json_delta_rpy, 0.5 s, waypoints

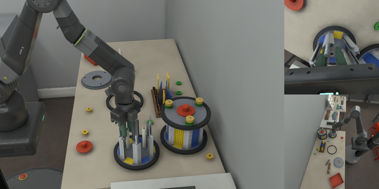R 536 -135 106, 1 0 -100, 70 71 1, 23. Base. Camera 545 -994 903, 5 81 -59, 100 -7 -2

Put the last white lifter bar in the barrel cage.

{"arm": {"position": {"x": -0.3, "y": 0.7, "z": 54.0}}, "base": {"forward": 0.0, "left": -0.1, "turn_left": 0.0}}
